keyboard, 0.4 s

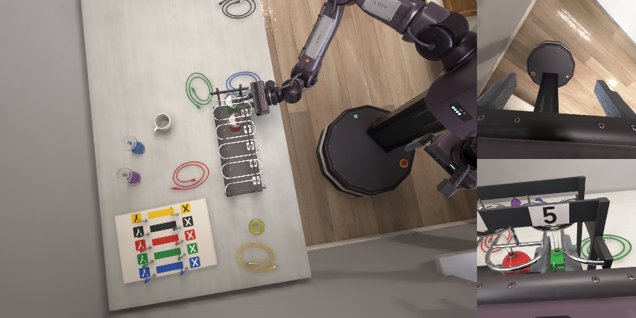R -14 1091 369, -97 21 -15, -16 0 99, 16. L 455 745 102, 0 100 0, -68 0 73, 110. Base. Camera 1220, 0 99 16, 100 0 0

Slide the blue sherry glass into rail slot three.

R> d4 r1 z5
